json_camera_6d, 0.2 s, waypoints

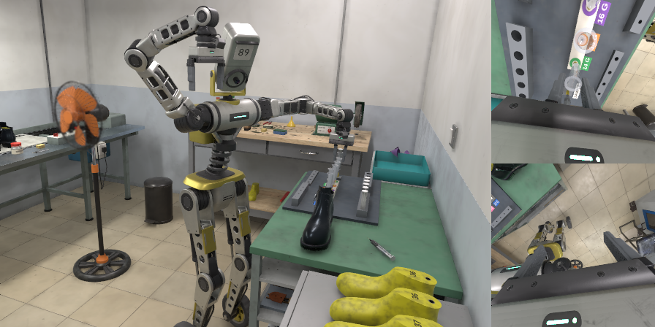R -126 -250 1216, -3 96 28, -67 19 -72, 110. L 447 -23 1800, -6 96 28, -94 -15 32, 29. Base. Camera 624, 4 -96 -28
{"right": {"position": [-0.126, -0.250, 1.216], "rotation": [0.744, 0.213, -0.633, -0.667, 0.190, -0.720], "gripper": 0.110}, "left": {"position": [0.447, -0.023, 1.800], "rotation": [-0.346, 0.248, -0.905, -0.937, -0.148, 0.318], "gripper": 0.029}, "base": [0.000, 0.000, 0.000]}

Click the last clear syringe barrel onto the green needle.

{"right": {"position": [-0.125, -0.251, 1.216], "rotation": [0.744, 0.214, -0.633, -0.667, 0.189, -0.721], "gripper": 0.110}, "left": {"position": [0.446, -0.024, 1.801], "rotation": [-0.346, 0.251, -0.904, -0.936, -0.162, 0.313], "gripper": 0.021}, "base": [0.000, 0.000, 0.000]}
